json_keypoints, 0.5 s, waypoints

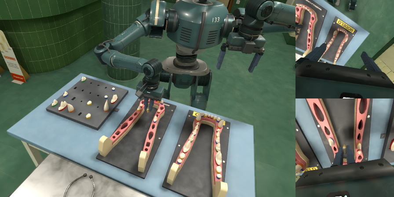R 426 -209 78, 0 -1 -100, -24 -97 1, 12. L 416 100 320, 0 0 -100, 0 100 0, 110. Base. Camera 1074 -199 677, -76 -2 -64, -8 99 6
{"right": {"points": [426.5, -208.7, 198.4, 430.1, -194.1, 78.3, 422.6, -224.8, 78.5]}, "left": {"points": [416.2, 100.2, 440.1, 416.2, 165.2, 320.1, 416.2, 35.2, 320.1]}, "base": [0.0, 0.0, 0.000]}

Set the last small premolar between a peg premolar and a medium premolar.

{"right": {"points": [424.4, -165.3, 186.1, 427.1, -155.6, 66.1, 422.4, -175.5, 66.1]}, "left": {"points": [416.5, 100.4, 440.1, 416.5, 165.3, 320.0, 416.5, 35.3, 320.1]}, "base": [-0.1, 0.0, 0.000]}
